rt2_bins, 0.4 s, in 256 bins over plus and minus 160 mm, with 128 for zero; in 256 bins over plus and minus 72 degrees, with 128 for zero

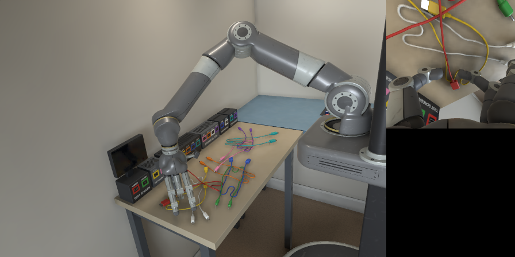R 522 362 23, -3 2 -100, -81 59 3, 31, tips 0 -28 158, 30 125 157, 0 26 161, -30 125 156. Base. Camera -143 940 653, 63 -67 -40, -76 -64 -13

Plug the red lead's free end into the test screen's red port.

0 135 149 137 127 127 147 205 128 128 128 128 128 128 128 128 128 128 128 128 128 128 128
